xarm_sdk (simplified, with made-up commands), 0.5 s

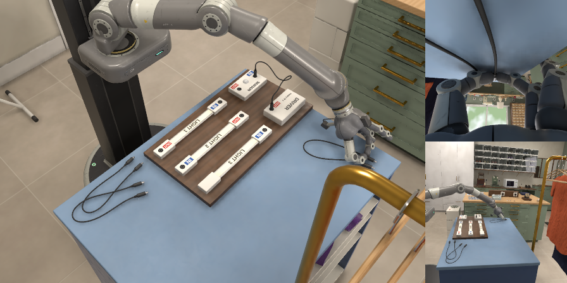R 914 300 867, 62 6 -78, -10 99 0, 4, tips 0 -17 158, 30 98 176, 0 10 161, -30 103 173. Base. Camera 1172 -620 1988, -46 43 -77, 72 70 -3
arm.set_servo_cartesian([914.2, 299.6, 867.4, -179.7, 38.4, -173.9])
arm.set_gripper_position(21)
arm.move_thumb(0.0, -16.6, 158.0)
arm.move_index(30.3, 97.5, 175.6)
arm.move_middle(0.0, 10.4, 161.2)
arm.move_ring(-30.3, 102.8, 173.1)
base.move(0.0, 0.0, 0.0)

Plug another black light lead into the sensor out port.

arm.set_servo_cartesian([912.4, 299.0, 880.4, -180.2, 37.6, -174.2])
arm.set_gripper_position(0)
arm.move_thumb(0.0, 4.5, 143.8)
arm.move_index(30.3, 94.4, 176.8)
arm.move_middle(0.0, -23.6, 134.2)
arm.move_ring(-30.3, 99.6, 174.7)
base.move(0.1, 0.0, 0.0)
